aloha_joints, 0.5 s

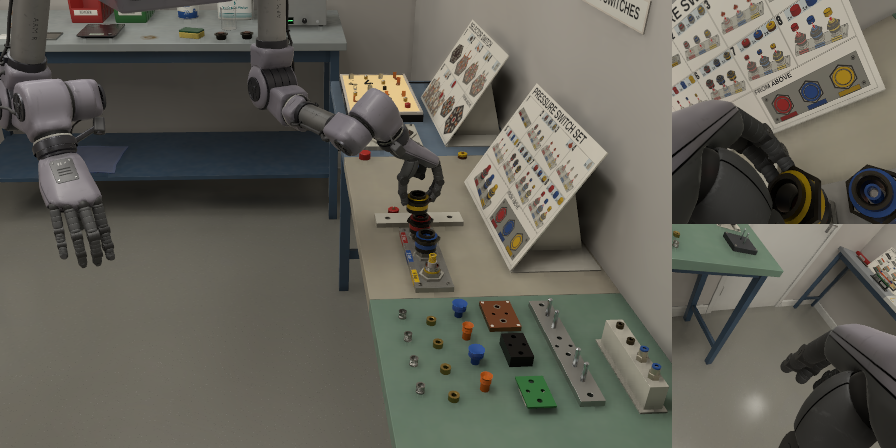R joints -22 12 135 6 -76 8, 350 -300 213, 0 0 -100, 100 0 0, 96, tips 15 -12 123, 26 105 124, 5 106 125, -16 106 122, -40 102 103. L joints -5 -2 99 -39 -87 80, 381 359 122, 0 0 -100, -17 -98 0, 45, tips 15 -15 124, 23 -75 125, 5 -74 126, -12 -42 56, -28 -39 51. Torso joints 694. Base. Camera 1361 -521 781, -72 49 -49, 56 83 1
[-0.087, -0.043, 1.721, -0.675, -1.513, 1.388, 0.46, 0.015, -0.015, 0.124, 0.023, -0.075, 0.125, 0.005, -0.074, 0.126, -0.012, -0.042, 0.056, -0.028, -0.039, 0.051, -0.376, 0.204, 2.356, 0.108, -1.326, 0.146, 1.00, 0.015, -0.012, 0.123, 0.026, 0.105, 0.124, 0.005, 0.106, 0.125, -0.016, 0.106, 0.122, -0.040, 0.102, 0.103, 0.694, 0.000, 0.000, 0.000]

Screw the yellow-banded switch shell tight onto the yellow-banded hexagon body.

[0.261, -0.144, 1.262, -0.783, -1.544, 1.603, 0.31, 0.017, -0.042, 0.118, 0.022, -0.061, 0.122, 0.005, -0.060, 0.121, -0.012, -0.043, 0.056, -0.027, -0.040, 0.051, -0.377, 0.206, 2.357, 0.111, -1.326, 0.149, 1.00, 0.015, -0.012, 0.123, 0.026, 0.105, 0.124, 0.005, 0.106, 0.125, -0.016, 0.106, 0.122, -0.040, 0.102, 0.103, 0.694, 0.000, 0.000, 0.000]
